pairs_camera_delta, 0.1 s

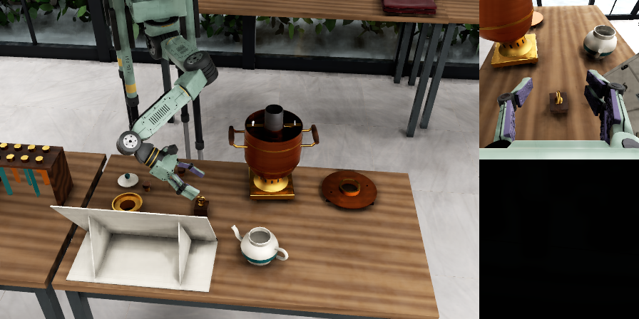R -136 78 1653, 83 51 23, -18 63 -76, 84. Base. Camera 1243, 0 -77 -64

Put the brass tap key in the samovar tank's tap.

position x=+0 y=+2 z=+1 rotation rx=+0.0 ry=-0.4 rz=-0.3 grip=-40
